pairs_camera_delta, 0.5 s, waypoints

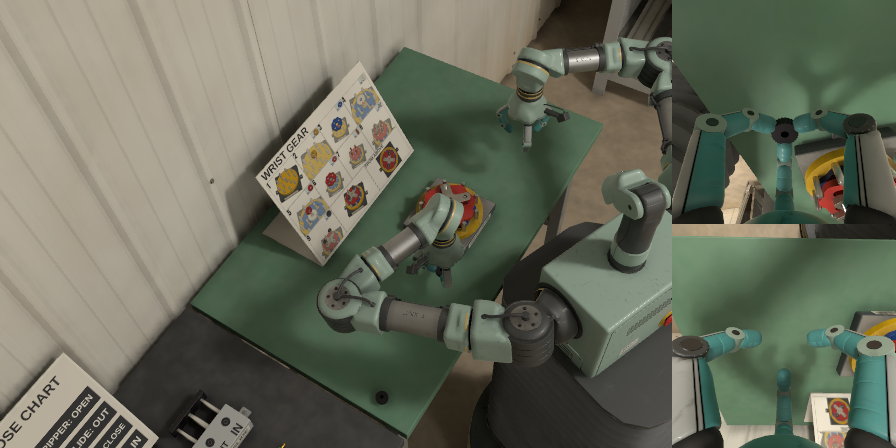R 462 -218 1969, 10 56 82, -89 42 -17, 56, tips 0 -35 137, 31 18 137, -31 18 137. L 246 113 1858, 11 56 82, -93 -23 28, 22, tips 0 20 132, 16 -9 132, -17 -9 132. Base. Camera 1676, -11 -56 -82

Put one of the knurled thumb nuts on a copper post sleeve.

R: position x=+0 y=+0 z=+0 grip=-1 thumb thumb_x=+0 thumb_y=+0 thumb_z=+0 index index_x=+0 index_y=+1 index_z=+1 middle middle_x=+0 middle_y=+0 middle_z=+0 | L: position x=+17 y=-76 z=+13 rotation rx=-4.9 ry=-24.6 rz=-36.5 grip=-15 thumb thumb_x=+0 thumb_y=-8 thumb_z=-4 index index_x=-12 index_y=+6 index_z=-8 middle middle_x=+11 middle_y=+5 middle_z=-7 | base forward=+0 left=+0 turn_left=+0.0
